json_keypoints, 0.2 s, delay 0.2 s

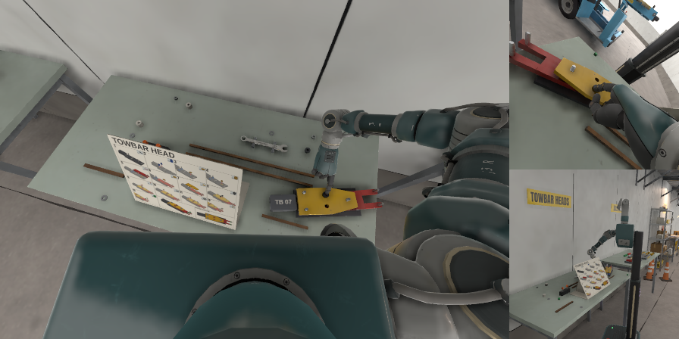R 354 -260 55, -6 -1 -100, -99 11 6, 0, tips 33 78 95, 31 117 118, 5 40 64, -10 38 59, -22 37 55. Base. Head 1 69. Camera 108 -2 731, 36 1 -93, 2 -100 0
{"arm": {"points": [361.5, -259.0, 174.3, 363.9, -260.8, 53.9, 344.1, -258.6, 55.2], "thumb": [32.9, 78.0, 94.7], "index": [30.6, 117.2, 117.9], "middle": [5.5, 40.3, 64.4], "ring": [-10.2, 37.8, 58.8], "little": [-22.3, 37.4, 54.6]}, "base": [0.0, 0.0, 0.000], "head": [0.023, 1.200]}

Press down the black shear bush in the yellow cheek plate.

{"arm": {"points": [349.2, -261.3, 181.6, 357.9, -262.5, 61.5, 338.0, -260.1, 61.7], "thumb": [33.2, 77.7, 94.6], "index": [24.3, 95.0, 125.8], "middle": [5.5, 40.9, 64.2], "ring": [-10.3, 37.8, 58.6], "little": [-21.6, 37.6, 55.4]}, "head": [0.021, 1.199]}
